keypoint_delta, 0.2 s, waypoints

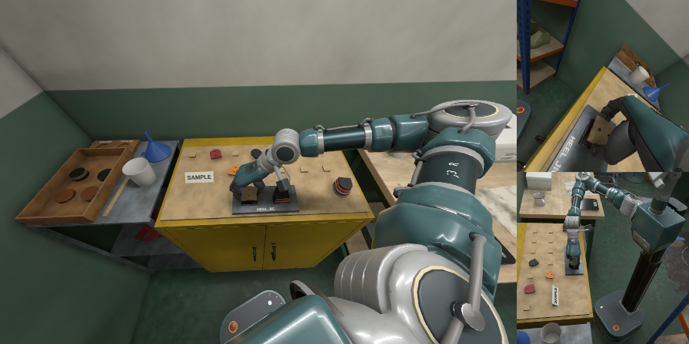R -32 493 302, 1 100 -1, -100 1 -6, 46, tips 15 17 125, 23 77 125, 7 78 125, -10 42 56, -22 42 51. Base. Head -27 51. Camera 560, 0 78 63, 100 0 0

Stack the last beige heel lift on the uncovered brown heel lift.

R500505500484501499514501500t502529493i499484497m499485496r500500500l500500500 B500500500
